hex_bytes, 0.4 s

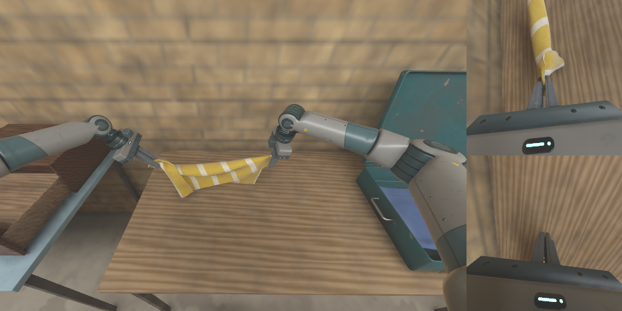R 169 551 554, -9 98 17, 0 17 -99, 3. L -333 552 553, 50 85 17, 0 20 -98, 7. Base. Head 0 42. Camera 725, 0 67 74, 100 0 0

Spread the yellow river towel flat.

821AAC9787988107FFFFF74BAB893D7758067B3F31800800800800800
